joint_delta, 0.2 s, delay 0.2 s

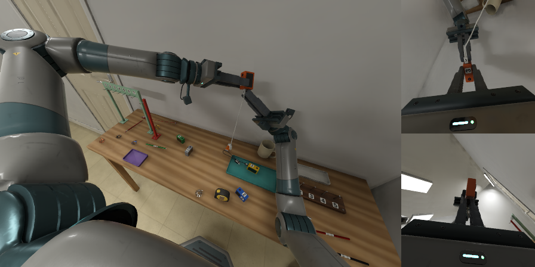R joints 34 -2 -15 86 -48 66 -21, 607 70 466, -12 75 65, 55 59 -59, 10. L joints 118 58 -113 128 -136 15 -82, 616 97 500, 58 -77 -27, 54 61 -58, 25. Torso joints 788. Base. Head 25 45. Camera 130 36 715, 64 30 -71, 42 -91 0

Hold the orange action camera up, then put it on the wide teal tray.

R482500501515500494496490 L510495484501511492492475 B500500500
